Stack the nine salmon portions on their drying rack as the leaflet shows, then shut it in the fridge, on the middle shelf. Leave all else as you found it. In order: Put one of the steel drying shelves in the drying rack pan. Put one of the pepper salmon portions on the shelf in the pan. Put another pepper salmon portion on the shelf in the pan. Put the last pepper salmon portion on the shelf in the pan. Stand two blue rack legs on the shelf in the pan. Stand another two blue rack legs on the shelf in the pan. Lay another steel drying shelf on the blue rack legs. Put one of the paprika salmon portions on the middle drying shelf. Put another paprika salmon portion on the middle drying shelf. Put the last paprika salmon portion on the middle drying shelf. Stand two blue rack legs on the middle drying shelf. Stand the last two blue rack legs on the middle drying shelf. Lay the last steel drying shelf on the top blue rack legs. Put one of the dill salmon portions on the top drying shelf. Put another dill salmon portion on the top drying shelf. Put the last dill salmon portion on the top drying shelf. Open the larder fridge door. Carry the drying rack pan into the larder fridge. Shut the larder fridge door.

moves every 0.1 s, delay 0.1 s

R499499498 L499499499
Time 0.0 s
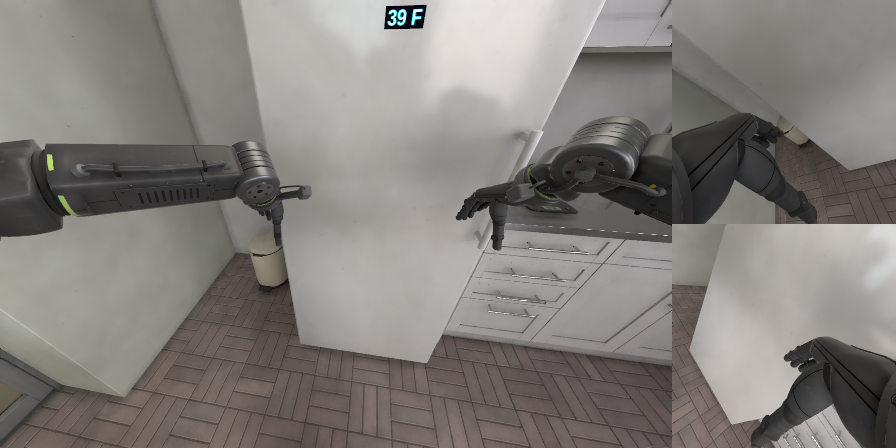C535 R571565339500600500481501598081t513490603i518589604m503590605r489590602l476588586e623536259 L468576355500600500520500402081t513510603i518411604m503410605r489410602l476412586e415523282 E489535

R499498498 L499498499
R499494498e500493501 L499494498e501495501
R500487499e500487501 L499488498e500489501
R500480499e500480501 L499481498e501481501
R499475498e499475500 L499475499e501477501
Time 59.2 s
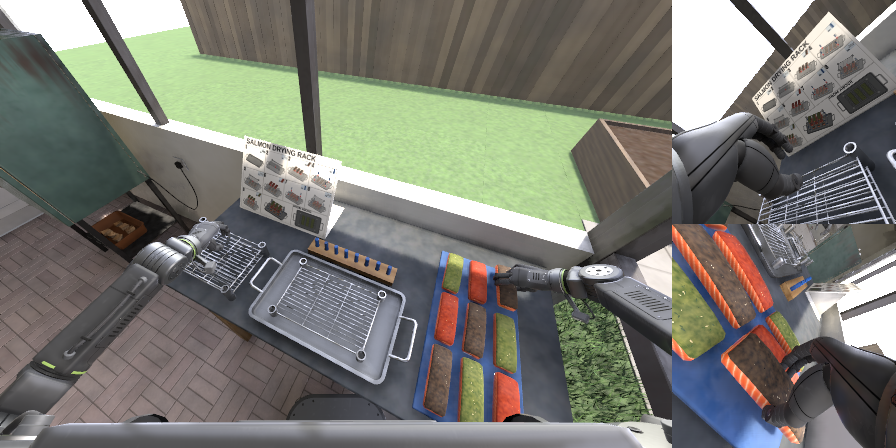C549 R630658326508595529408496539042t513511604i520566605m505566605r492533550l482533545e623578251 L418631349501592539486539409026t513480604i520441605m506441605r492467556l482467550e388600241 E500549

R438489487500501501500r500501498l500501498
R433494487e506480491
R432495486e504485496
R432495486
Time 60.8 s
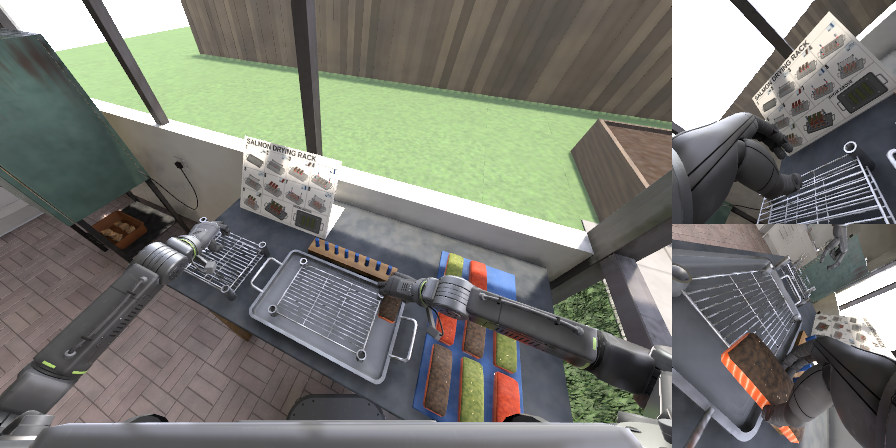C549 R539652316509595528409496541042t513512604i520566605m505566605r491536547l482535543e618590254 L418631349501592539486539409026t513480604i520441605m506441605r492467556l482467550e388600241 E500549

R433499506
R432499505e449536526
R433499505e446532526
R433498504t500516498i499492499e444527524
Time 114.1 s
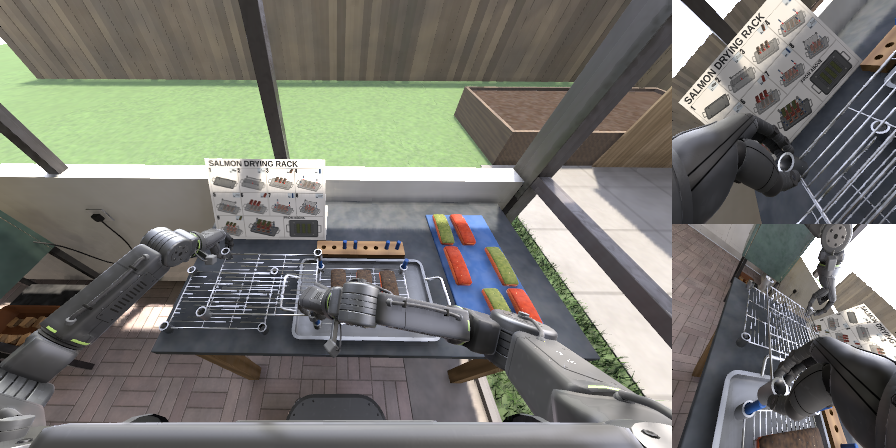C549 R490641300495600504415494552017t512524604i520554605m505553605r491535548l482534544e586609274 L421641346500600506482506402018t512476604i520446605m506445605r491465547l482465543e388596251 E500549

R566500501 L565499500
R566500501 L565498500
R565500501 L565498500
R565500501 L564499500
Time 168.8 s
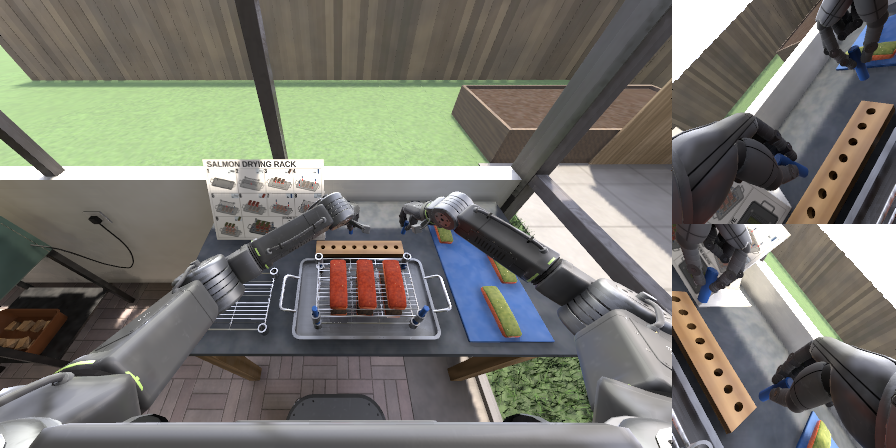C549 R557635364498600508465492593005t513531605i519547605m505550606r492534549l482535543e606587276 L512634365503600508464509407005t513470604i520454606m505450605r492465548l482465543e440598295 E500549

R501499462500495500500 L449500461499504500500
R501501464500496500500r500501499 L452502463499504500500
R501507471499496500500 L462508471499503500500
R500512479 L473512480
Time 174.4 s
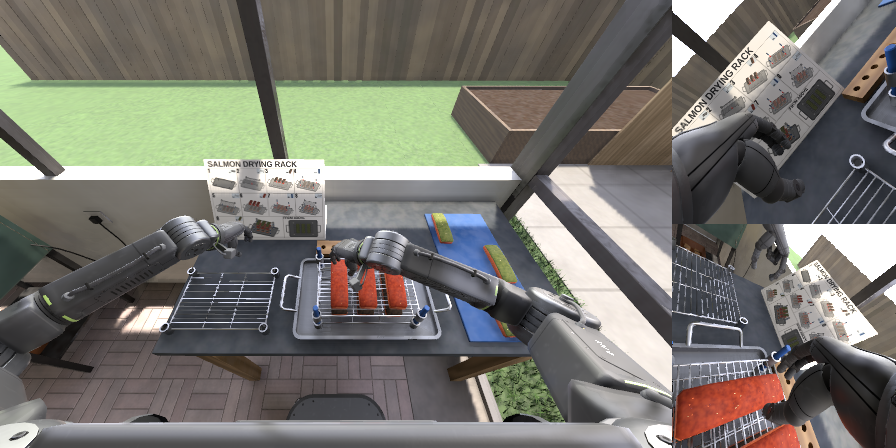C549 R504633327497600504431494572039t513513605i520565605m505565605r492534556l482533550e593600280 L431633345502600505477506403039t512486604i520435605m506435605r491467556l482467550e382581260 E500549

R441498470500490501500 L439498497500496501500
R443499468500490500500 L440499497
R444499466500490500500 L441499497500498500500
R446499464500491500500e454507508 L442499498
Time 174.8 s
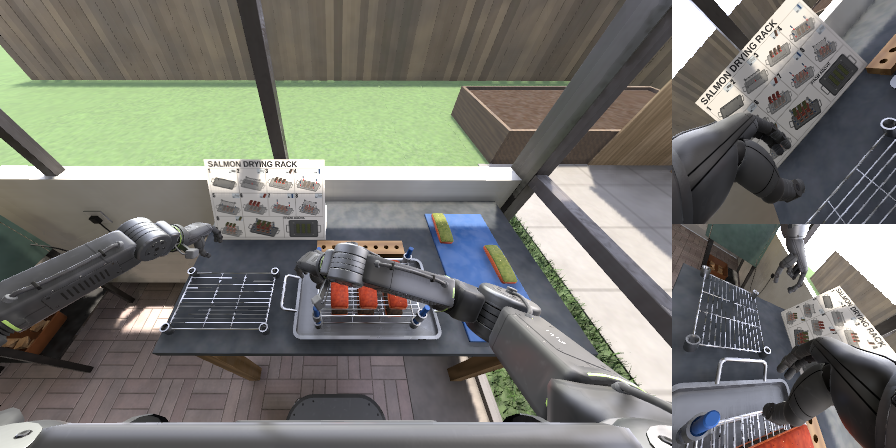C549 R483633317496600503423495564039t513513605i520565605m505565605r492534556l482533550e577605285 L409633345501600505481505402039t512486604i520435605m506435605r491467556l482467550e377572253 E500549

R446499463500491501500e457497514 L444499498
R450504466500492501500e460488519 L448504498
R454512470500492501500e462491513 L454511498
R462522476500494500500e467500502 L464522498500500501500
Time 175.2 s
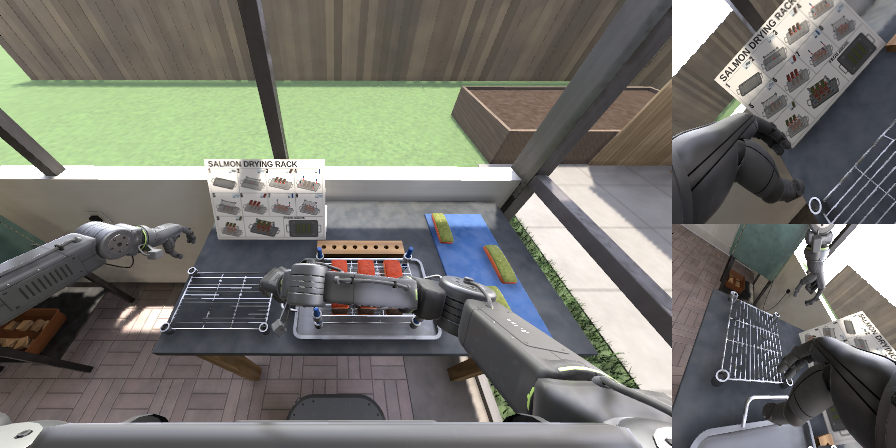C549 R464634305496600503417495555039t513513605i520565605m505565605r492534556l482533550e562605290 L390634344501600505482505402039t512486604i520435605m506435605r491467556l482467550e375567250 E500549

R469533482500495501500e472509492 L474533498
R476544488e478515484 L484544498
R482554494e482520477 L492553498
R489549497 L498548498
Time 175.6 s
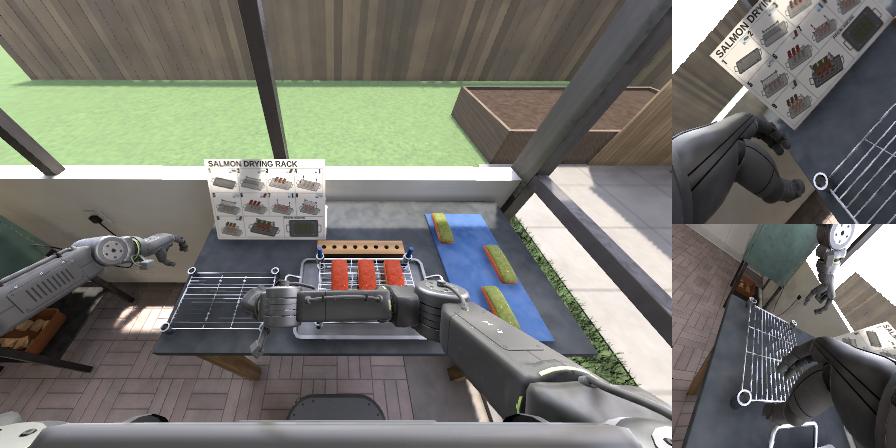C549 R452647299495600503414495550039t513513605i520565605m505565605r492534556l482533550e551606288 L380647344501600505482505402039t512486604i520435605m506435605r491467556l482467550e377572251 E500549

R495531498 L501530498
R500513499 L502512499
R502503499500500500500
hold
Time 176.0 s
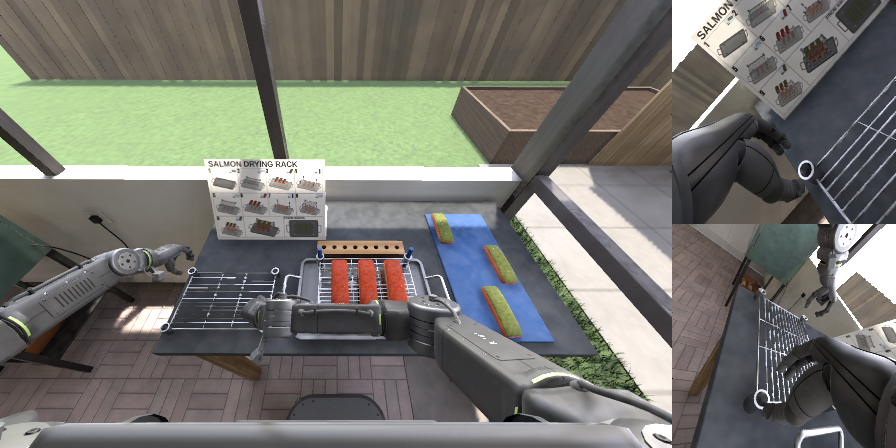C549 R450657299495600503414494550039t513513605i520565605m505565605r492534556l482533550e548611283 L380658344501600505482505402039t512486604i520435605m506435605r491467556l482467550e380580254 E500549

hold
hold
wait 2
R502500499 L503498499
hold
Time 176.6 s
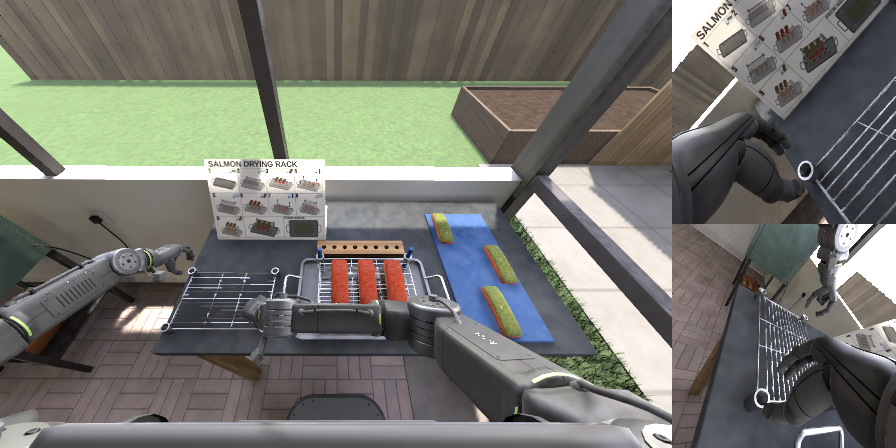C549 R450657299495600502414495550039t513513605i520565605m505565605r492534556l482533550e548611283 L380658344501600505482505402039t512486604i520435605m506435605r491467556l482467550e380580254 E500549

L503498499
R502499500
hold
hold
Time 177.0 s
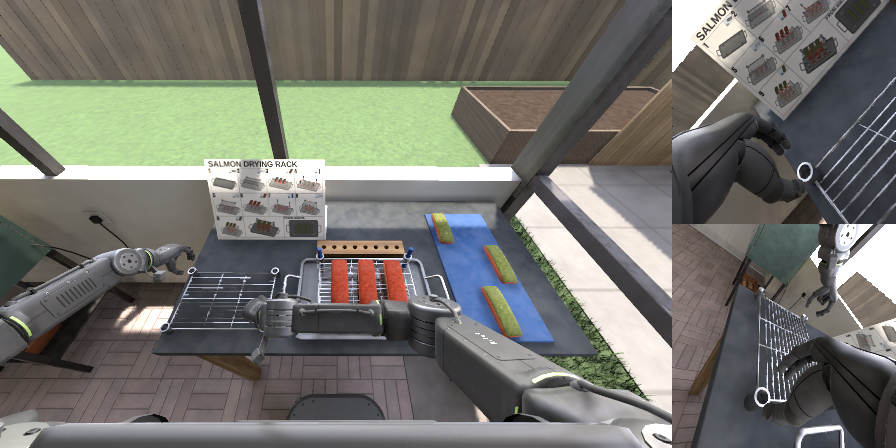C549 R450657299495600502414495550039t513513605i520565605m505565605r492534556l482533550e548611283 L380657344501600505482505402039t512486604i520435605m506435605r491467556l482467550e380580254 E500549

R501509499 L502508499
R501519498 L502518499
R501526498 L502526499
R501526499 L502525500
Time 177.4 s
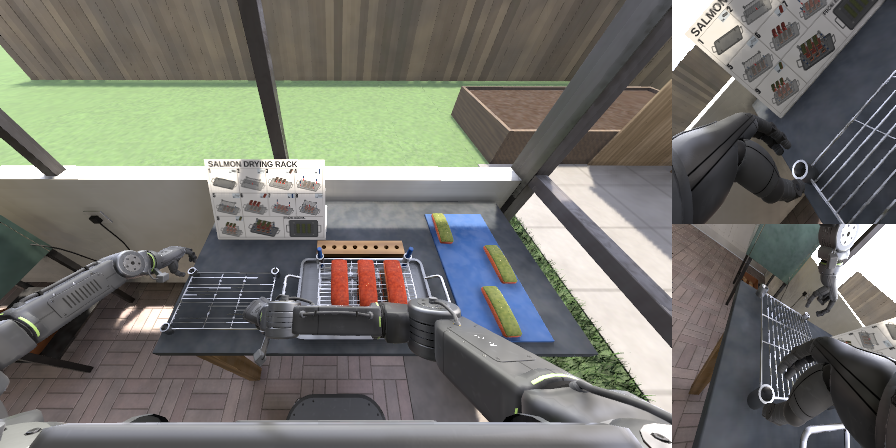C549 R450661299495600502414495550039t513513605i520565605m505565605r492534556l482533550e548612282 L381661344501600505482505402039t512486604i520435605m506435605r491467556l482467550e381582255 E500549

R501518499 L501517499500499500500
L501508499
hold
Rt500504500i500497500m500497500 Lt500497500i500503500m500503500
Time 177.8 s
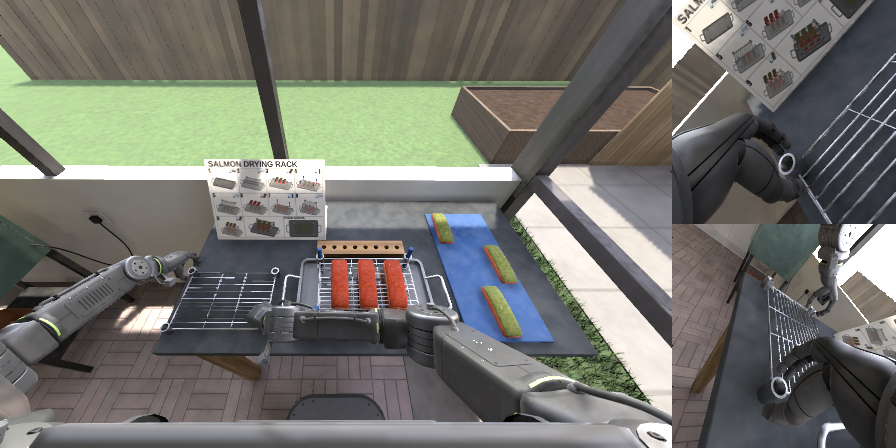C549 R450667299495600502414495550039t513513605i520565605m505565605r492534556l482533550e547613280 L381667344501600505482505402039t512486604i520435605m506435605r491467556l482467550e384587256 E500549

Rt500509500i500492500m500492500 Lt500492500i500509500m500508500
Rt500513500i500488500m500488500 Lt500488500i500512500m500512500
Rt500512500i500488500m500488500 Lt500489500i500513500m500512500
Rt500505500i500495500m500496500 Lt500490500i500506500
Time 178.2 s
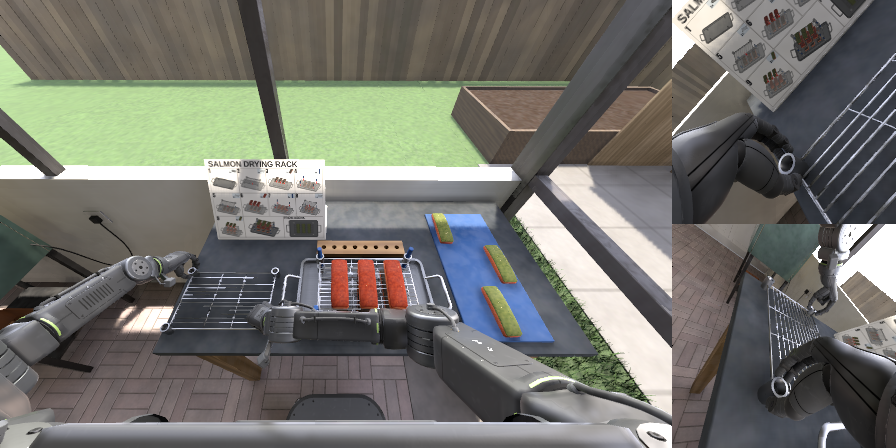C549 R450667299495600502414495550020t513523605i520556605m505556605r492534556l482533550e547614280 L381667344501600505483505402021t512478604i520445606m506444606r491467556l482467550e384587256 E500549

Rt500505498i499499499m500499499r500500499l500500499 Lt501499499i500502499m500501499
Rt501511496i499497498m500497497r500500497l500500498 Lt501493498i499504498m499503498r500499498l501500499
Rt501515495i499495498m499495497 Lt502487495i499507497m499506496r500500497l501500498
R501496499t501513495r500500497l501500498 L502496499t502485496m500507497
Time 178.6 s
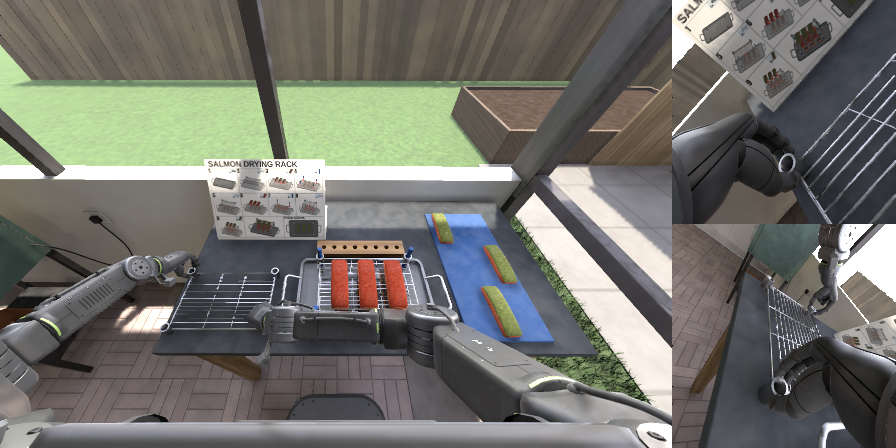C549 R450667299495600502414495550018t513524604i520555605m505555605r492534554l482533549e547614280 L381667344501600505483505402019t512477604i520446606m505445605r491466555l482467549e384587256 E500549

R501481499t501514496i499492498m500493498l501500498 L502480499t502485496i499509498m500508498r500500498l501500498
R501463499r500500498 L502462499m500508498r500500498l501500498
R501450499r500500498l500500498e502488516 L501448498m500508497r500500498
R501445499501500500500t501515496r500500498l500500498e501486518 L501444498r500500498l500500498
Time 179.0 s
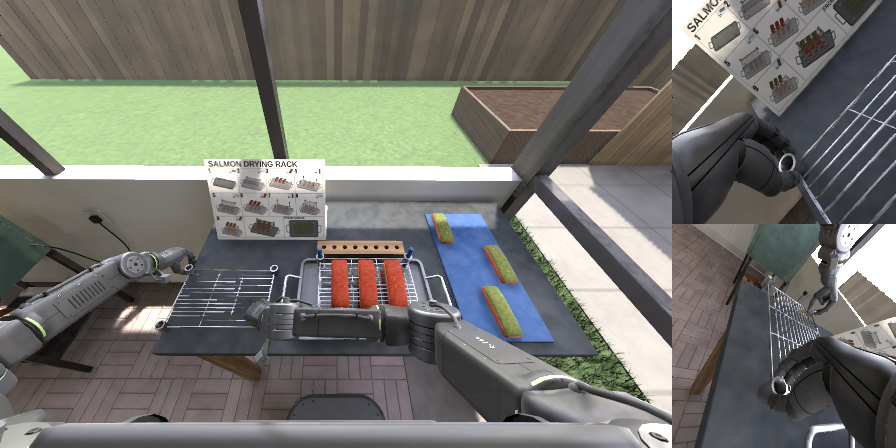C549 R451660299495600502414495550017t513524604i520554605m505554605r492533551l483533547e548613281 L381660344501600505483505402017t512477604i521447606m505446606r492467552l483467547e382583255 E500549

R501444499e498484518 L502443499
R501445499r500501498l500500498e497484517 L502444499i498508497r500500498l500500498
R503446499500500500500e496483517 L504446499
R507449499e500478521 L507449499
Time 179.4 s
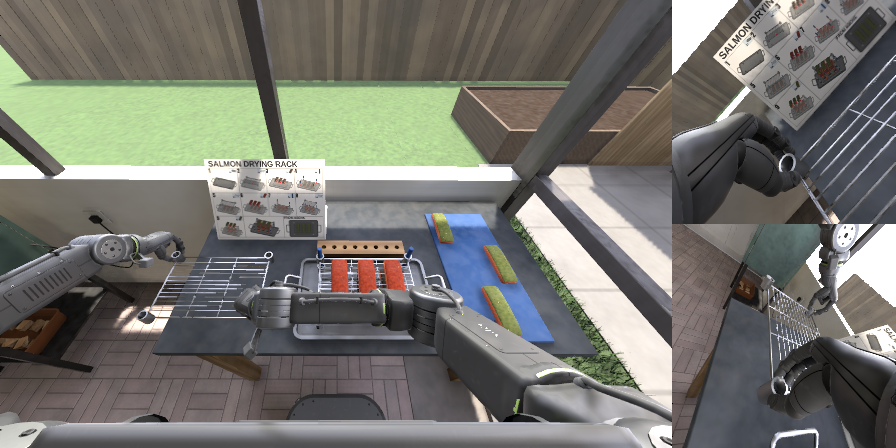C549 R451641299495600503414494550017t513524604i520554605m505554605r492534549l482533544e548608287 L381640344500600505483505402017t512477604i520447606m506446605r492467550l482467545e377571251 E500549

R518458500e512472526 L519458499t503485495r500499498l500499499
R532469501r499501499l500501499e528467528 L532470500
R548483502e546465526 L549483500
R560492502e558472515 L560492501
